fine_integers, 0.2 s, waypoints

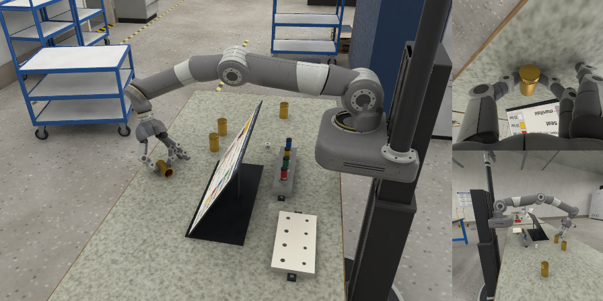R 723 88 29, -32 23 -92, -59 -81 0, 33, tips 0 -27 175, 30 99 174, 0 30 178, -30 97 175. Base. Camera 113 1167 854, 26 -80 -54, -95 -30 -2
72305,8811,2916,-28185,9109,5773,3291,0,-2657,17520,3035,9931,17450,0,2963,17772,-3034,9748,17487,0,0,0

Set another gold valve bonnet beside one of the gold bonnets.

72331,8826,2946,-28173,9102,5766,1842,0,-1224,17051,3034,9492,17657,0,843,17080,-3034,9418,17661,9,-1,1
